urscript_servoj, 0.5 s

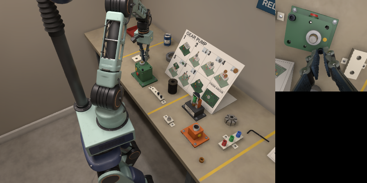R joints -48 31 3 97 -1 52 13, 355 395 980, -1 0 -100, -62 78 1, 12. Torso joints 383. Base. Camera -48 -648 1805, 22 67 -71, 93 -37 -6
servoj([-0.8361, 0.5432, 0.0536, 1.6889, -0.0215, 0.9133, 0.2232])
rq_move(233)
set_torso([0.383])
set_base([0.000, 0.000, 0.0000])

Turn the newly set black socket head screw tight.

servoj([-0.9600, 0.5376, -0.1155, 1.7015, 0.0738, 0.9057, 0.8969])
rq_move(206)
set_base([0.000, 0.000, -0.0001])
